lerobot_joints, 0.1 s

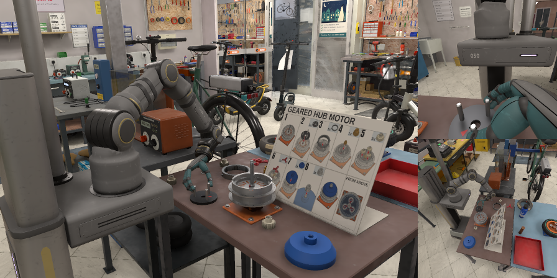R joints -27 58 -13 90 -3 88 -134, 340 8 39, -16 -71 -68, -97 23 0, 50, tips 13 8 105, 18 71 105, 3 71 105. Torso joints 566. Base. Camera -260 -860 520, 57 77 -29, 80 -60 -4
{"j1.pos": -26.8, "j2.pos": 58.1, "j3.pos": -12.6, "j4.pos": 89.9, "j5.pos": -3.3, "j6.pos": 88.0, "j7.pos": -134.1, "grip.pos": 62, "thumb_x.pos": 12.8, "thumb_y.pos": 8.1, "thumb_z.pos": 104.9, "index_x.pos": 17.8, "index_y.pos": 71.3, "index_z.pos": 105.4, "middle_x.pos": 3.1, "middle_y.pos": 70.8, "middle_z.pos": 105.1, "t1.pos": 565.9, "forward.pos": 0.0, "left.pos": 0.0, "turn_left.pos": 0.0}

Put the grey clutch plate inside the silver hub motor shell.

{"j1.pos": -27.0, "j2.pos": 56.2, "j3.pos": -12.8, "j4.pos": 90.9, "j5.pos": -3.6, "j6.pos": 88.9, "j7.pos": -134.2, "grip.pos": 44, "thumb_x.pos": 13.7, "thumb_y.pos": 30.0, "thumb_z.pos": 101.9, "index_x.pos": 16.8, "index_y.pos": 56.0, "index_z.pos": 103.5, "middle_x.pos": 3.8, "middle_y.pos": 63.5, "middle_z.pos": 104.1, "t1.pos": 566.0, "forward.pos": 0.0, "left.pos": 0.1, "turn_left.pos": 0.0}
